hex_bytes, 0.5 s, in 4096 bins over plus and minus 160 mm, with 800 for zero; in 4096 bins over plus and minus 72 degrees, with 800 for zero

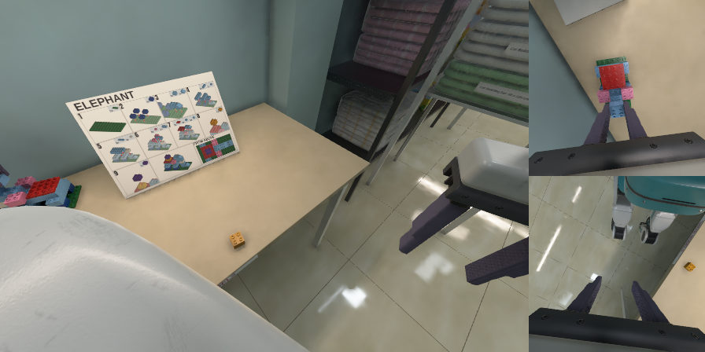R 244 271 102, 0 100 0, -87 0 50, 70. L -703 370 344, -16 98 -7, 39 0 -92, 30. Base. Head 30 47. Camera 504, 0 73 69, 100 0 0

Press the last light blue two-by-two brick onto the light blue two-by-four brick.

80080080080080080073B82280585C7FF8007F9FE8800800800800800
